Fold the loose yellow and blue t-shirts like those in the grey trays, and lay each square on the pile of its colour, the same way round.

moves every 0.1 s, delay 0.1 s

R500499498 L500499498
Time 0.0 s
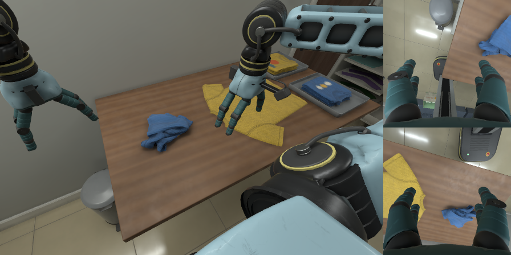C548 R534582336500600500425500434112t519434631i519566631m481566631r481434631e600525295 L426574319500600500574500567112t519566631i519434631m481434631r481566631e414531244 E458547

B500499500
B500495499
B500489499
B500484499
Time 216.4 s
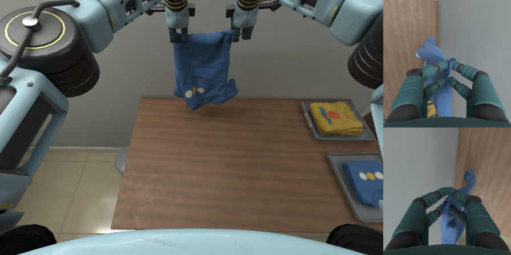C558 R542582393509590543504543410000t519495631i519504633m481507630r481492630e572536301 L492583393499590543498457590000t519510628i519495627m481492628r481508628e453540302 E500557

R500528498e496529501 L499528497e501528500
R500526498e496528501 L499526497e503528500
R500525497e496528501 L499524497e503527500
R500524497e496527501 L499524497e503527500
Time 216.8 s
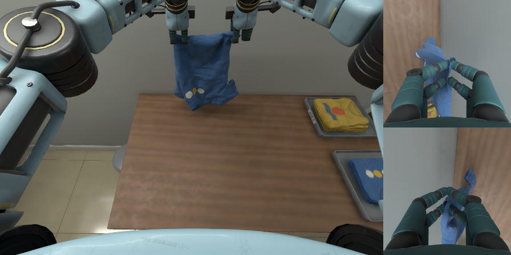C558 R542583393509590543504543410000t519495631i519504633m481507630r481492630e572536301 L492584393499590543499457590000t519510628i519495627m481492628r481508628e453540302 E500557

R500522497e496526501 L499522497e503526500
R499520498e495525501 L498521497e504524500
R499519498e495524501 L498519497e504524499
R499514498e494522501 L499514497e506521499
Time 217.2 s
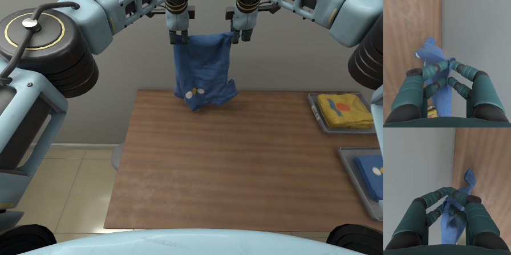C558 R542583393509590543504543410000t519495631i519504633m481507630r481492630e572536301 L491584393499590543498457590000t519510628i519495627m481492628r481508628e453540302 E500557

R500507498
hold
hold
hold
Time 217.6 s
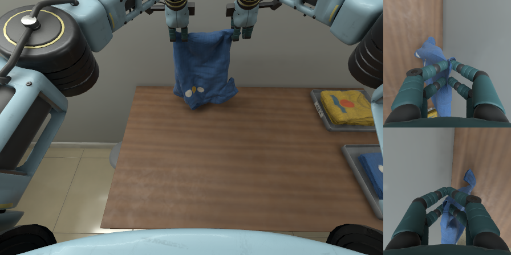C558 R542581393509590543504543410000t519495631i519504633m481507630r481492630e572534301 L492582393499590543498457590000t519510628i519495627m481492628r481508628e454539302 E500557

hold
hold
hold
hold
R500501494 L499502494
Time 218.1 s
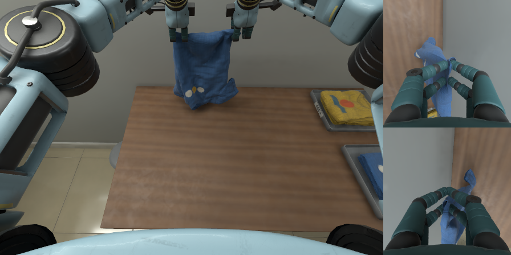C558 R542581393509590543504543410000t519495631i519504633m481507630r481492630e572534301 L492582393499590543498457590000t519510628i519495627m481492628r481508628e454539302 E500557

R500503491 L499503491
R500505487 L499505487
R500507484 L498507484
R500510481 L498510480
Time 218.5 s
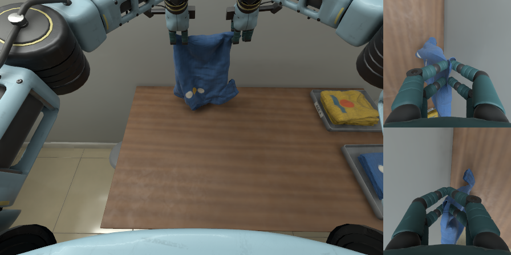C558 R542583390509589544504544410000t519495631i519504633m481507630r481492630e576534300 L492584390499590544498456590000t519510628i519495627m481492628r481508628e448538302 E500557

R501512478 L499512478
R501514475 L499514475
R501516472 L500516472500500500500
R501519469 L499519469
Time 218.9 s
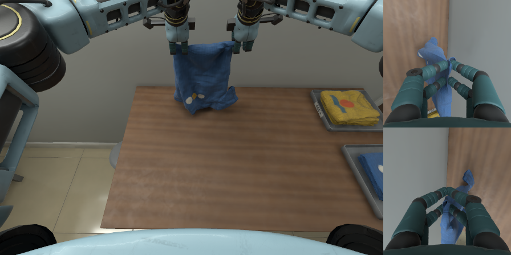C558 R542588383509589544504544410000t519495631i519504633m481507630r481492630e584533298 L492589382499590544498456590000t519510628i519495627m481492628r481508628e438537302 E500557

R500521467 L500522467
R500524466 L499524466
R500526466 L500526466
R501527467e514503493 L499527466
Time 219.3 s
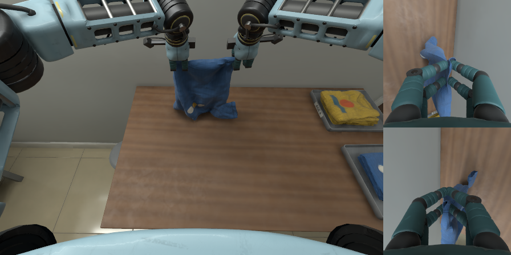C558 R542596372509589544503544410000t519495631i519504633m481507630r481492630e592534295 L492597371499590544498456590000t519510628i519495627m481492628r481508628e430537302 E500557

R500527468 L500528467e488504498
R501528468 L500529467e490504498
R500529468 L500529467
R500529468 L500529468
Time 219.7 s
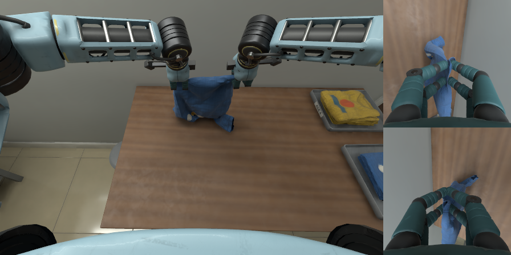C558 R543606361509589544504544410000t519495631i519504633m481507630r481492630e596535292 L492607360499590544498456590000t519510628i519495627m481492628r481508628e426538301 E500557

R500529468 L500528468
R500528468 L500529468
R500528468 L500529468
R500528468500500500500 L500529468
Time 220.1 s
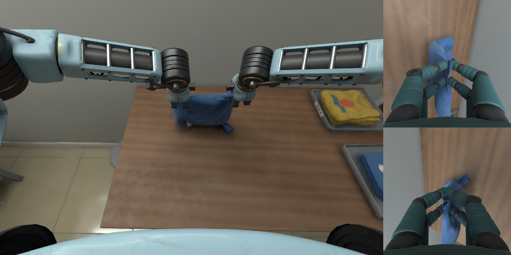C558 R543616350509590544504544410000t519495631i519504633m481507630r481492630e600539291 L492617350499590544499456590000t519510628i519495627m481492628r481508628e424541301 E500557

R500529468 L500528468
R500529468 L499529468
R500529468e503511500 L500529468
R500529468e501511501 L500529468
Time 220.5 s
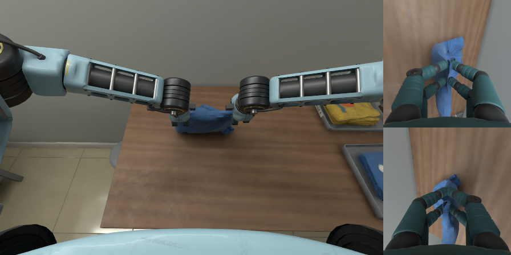C558 R543626339509589544503544410000t519495631i519504633m481507630r481492630e601543290 L492627339499590544498456590000t519510628i519495627m481492628r481508628e424546302 E500557

R500528468 L500529468
R500528468 L500529468
R500528468 L500528468
R500529468 L500528468e507517501
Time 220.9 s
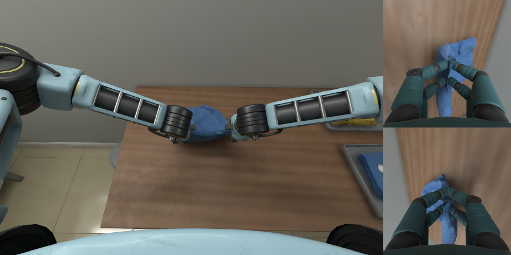C558 R543637329509590544504543410000t519495631i519504633m481507630r481492630e602548291 L492638328499590544498456590000t519510628i519495627m481492628r481508628e426552302 E500557

R500529468 L500529468e507518501
R500529468 L500529468e509518501
R500529468 L500529467e509522500
R500528467 L500528467e509520500
